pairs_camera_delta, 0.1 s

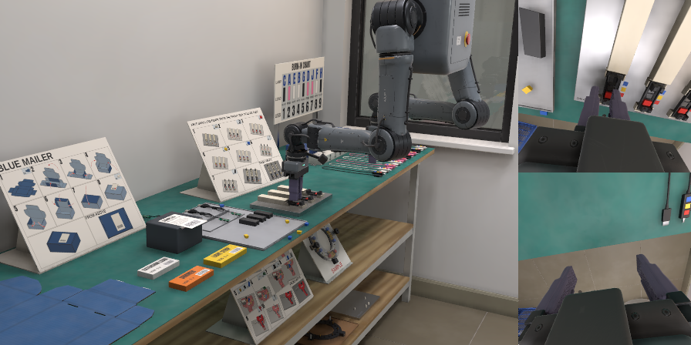R 440 -57 2515, -1 97 25, 49 -21 85, 94. L 119 77 2210, -1 97 25, 45 -22 87, 19. Base. Camera 1476, 1 -97 -25

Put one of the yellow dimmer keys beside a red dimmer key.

R: position x=+0 y=+0 z=-1 | L: position x=-9 y=+9 z=-45 rotation rx=+0.1 ry=-11.6 rz=-3.3 grip=+3 | base forward=+0 left=+0 turn_left=+0.0
